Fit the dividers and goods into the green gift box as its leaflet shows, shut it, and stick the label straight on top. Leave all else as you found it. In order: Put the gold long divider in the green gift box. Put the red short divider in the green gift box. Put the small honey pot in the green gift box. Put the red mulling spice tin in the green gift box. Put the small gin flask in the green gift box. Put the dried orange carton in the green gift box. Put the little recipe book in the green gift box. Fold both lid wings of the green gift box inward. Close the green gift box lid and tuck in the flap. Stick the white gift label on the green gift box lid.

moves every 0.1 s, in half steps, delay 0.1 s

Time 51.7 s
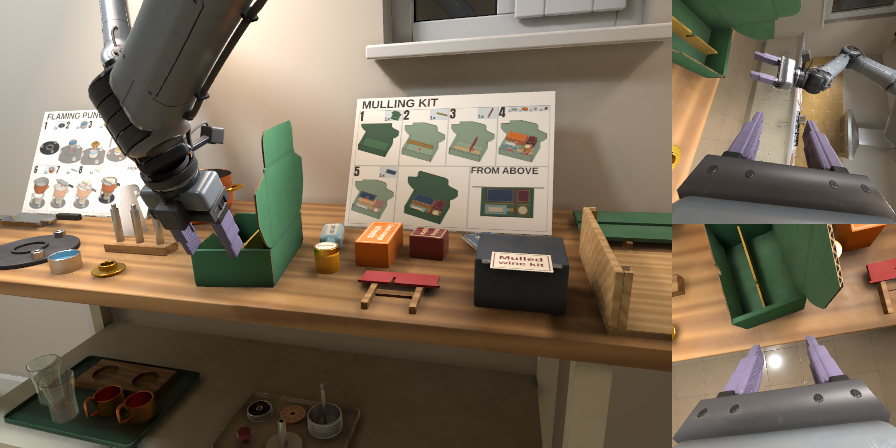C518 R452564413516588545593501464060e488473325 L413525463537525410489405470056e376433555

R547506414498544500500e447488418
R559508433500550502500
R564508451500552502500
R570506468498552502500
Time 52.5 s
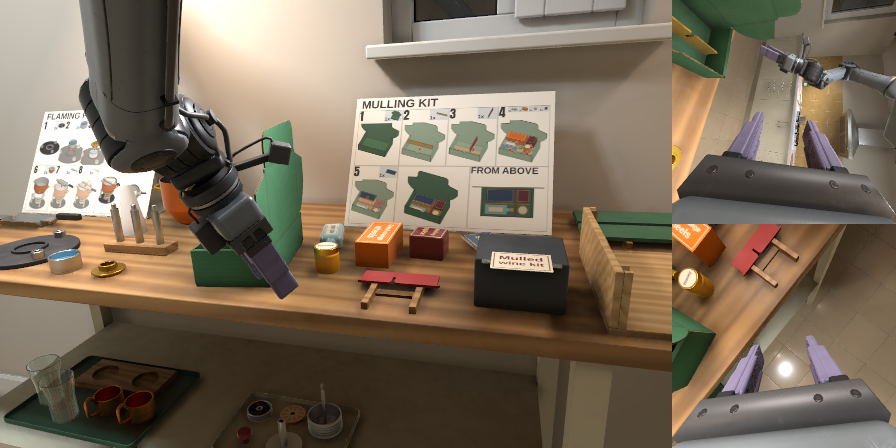C518 R481567395539590521542503409060e480471311 L413525463537525410489405470056e376433555

R586506523498550502500
R587506539498548502500
R587506553498544502500
R583506559498538502500
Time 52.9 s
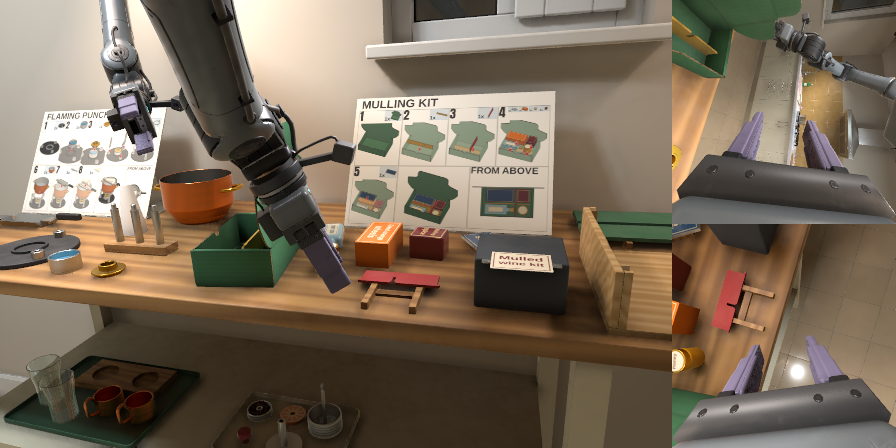C518 R500569403542590505506502400060e475479319 L413525463537525410489405470056e376433555

R580504568500534502500
R576502570500530502500
R570502569498528502500
R561502559498526502500
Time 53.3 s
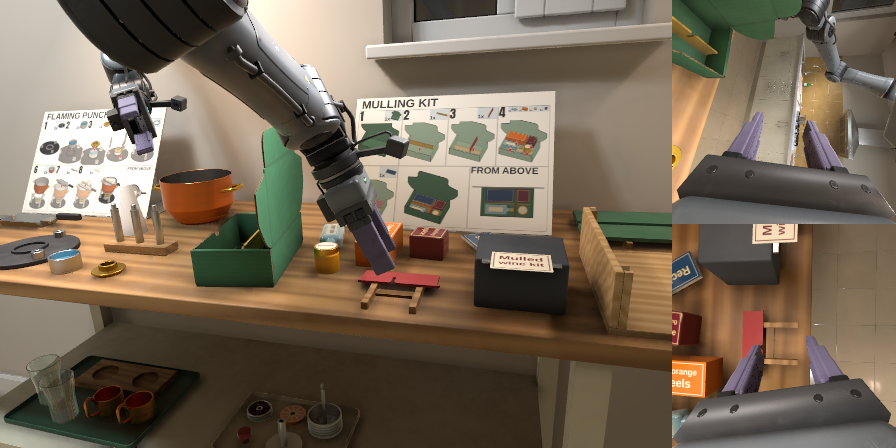C518 R517570418540591494482501402060e472489339 L413525463537525410489405470056e376433555

R550502548500520502500
R539502535500514500500
R526500524500510500500
R513500513500506500500
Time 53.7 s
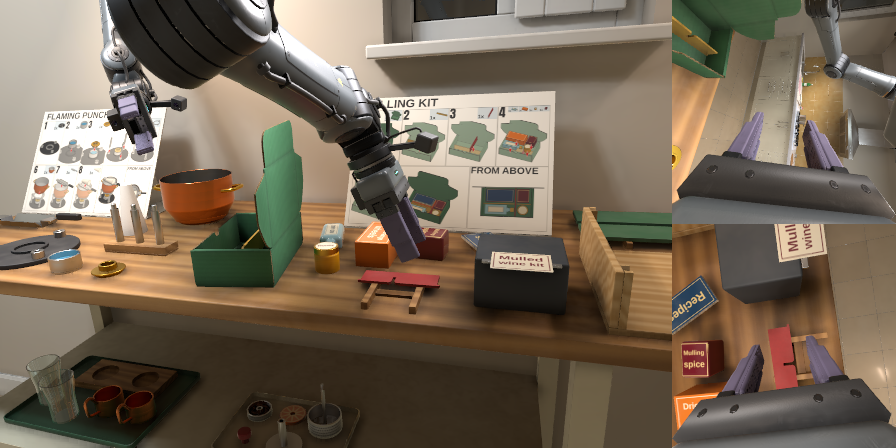C518 R526571426538592488470501405060e473491353 L413525463537525410489405470056e376433555

hold
hold
hold
R500518500500500500496
R500534500
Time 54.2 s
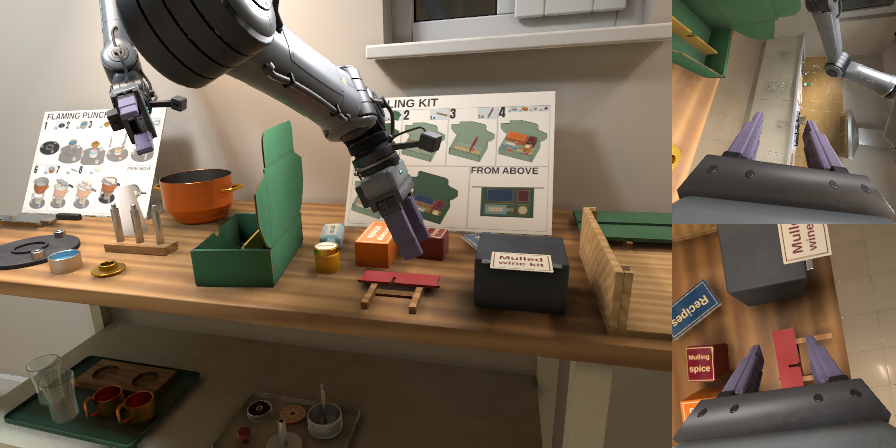C518 R526571426538592488469501405060e474491354 L413525463537525410489405470056e376433555

R500540500
R500538500500500498496
R500534502
R500528500500500500500
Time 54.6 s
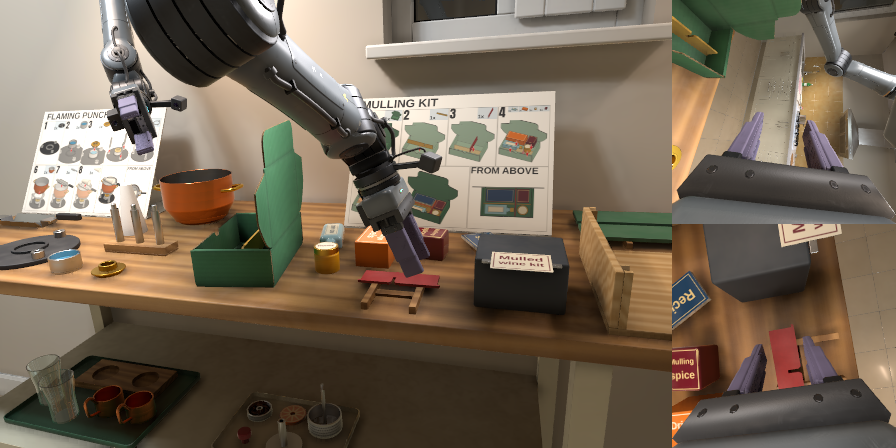C518 R526580426539591488469500405052e474491358 L413525463537525410489405470056e376433555

R500516500
hold
hold
R500500500500500500496
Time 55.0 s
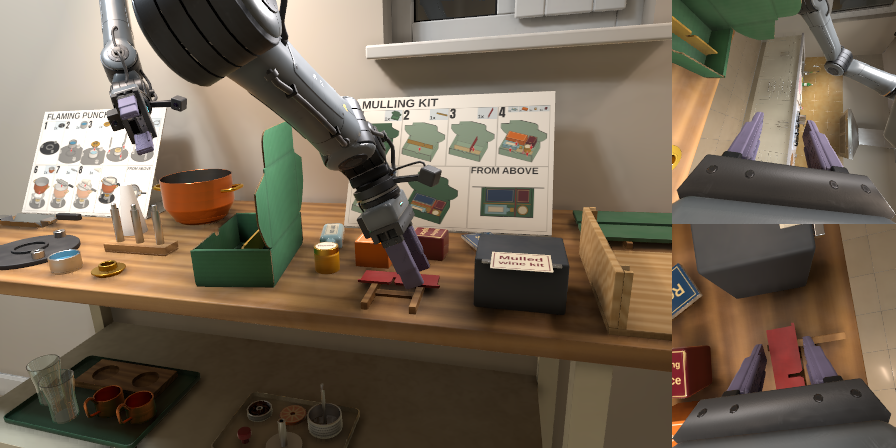C518 R526583427538591488469500405052e474491359 L413525463537525410489405470056e376433555

hold
hold
hold
R500500500500500500496
hold
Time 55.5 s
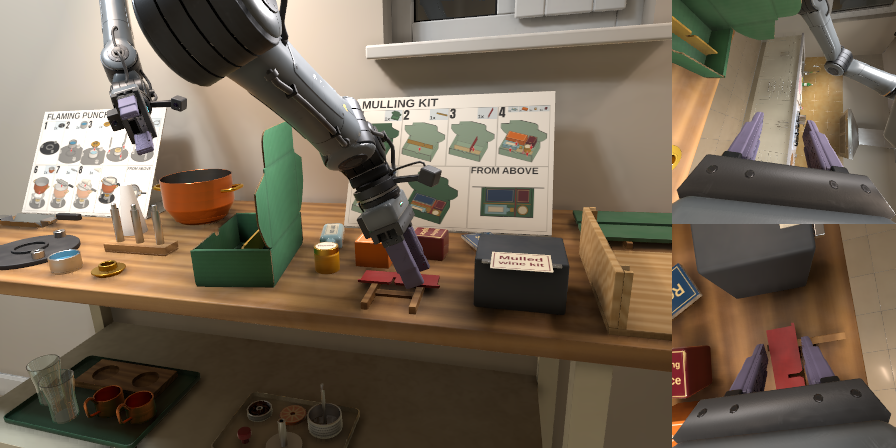C518 R526583427538591488469500405044e474491359 L413525463537525410489405470056e376433555

R500500500500500500496
hold
R500500500500500500496
hold
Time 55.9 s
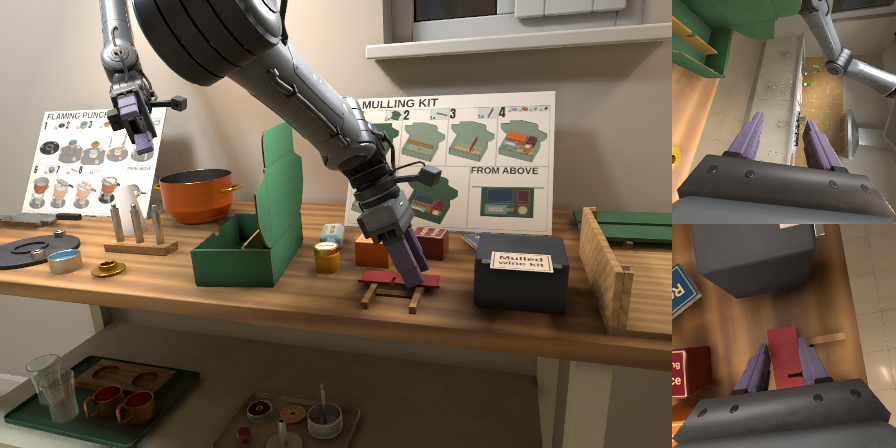C518 R526583427538591488469500405039e474491359 L413525463537525410489405470056e376433555

hold
hold
R500482498500500500496 L507508491506502503496
R498462498 L518516480515506507500
R496448494 L530524469521508512500
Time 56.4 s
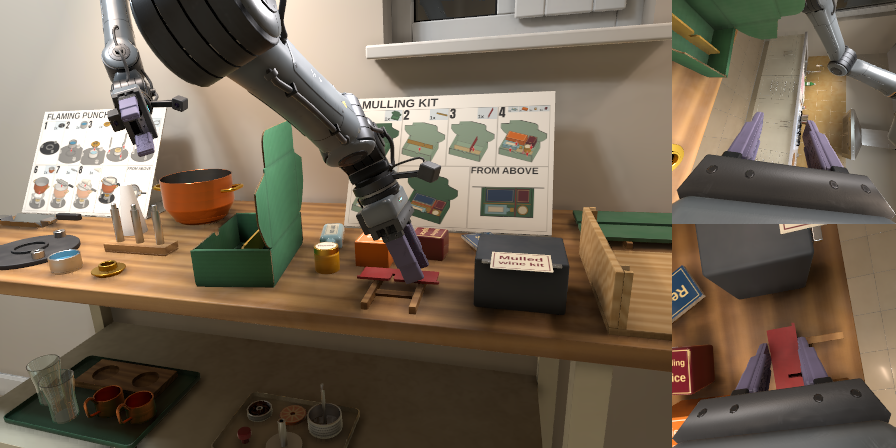C518 R526579426539591488469500405039e474491357 L415527461534530411491407465056e377434555

R485444489502500500500 L535530463527510516500
R463454471508500499500 L541536457532514517496
R442470453512498499500 L542540454534516517500e548546496
R425480440514498501500e462494399 L539536457531514515496
